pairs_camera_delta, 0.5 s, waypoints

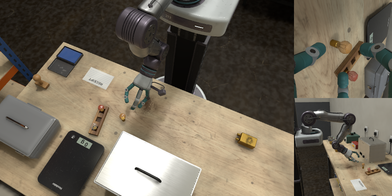R -52 24 887, -40 87 28, -78 -16 -60, 47, tips 0 -30 124, 26 15 123, -26 15 123. Camera 875, -3 -46 -89

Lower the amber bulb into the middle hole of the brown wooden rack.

position x=-32 y=+29 z=+14 rotation rx=+0.1 ry=+1.0 rz=+2.2 grip=-8 thumb thumb_x=+0 thumb_y=+4 thumb_z=+0 index index_x=-2 index_y=-1 index_z=+0 middle middle_x=+3 middle_y=-1 middle_z=+0
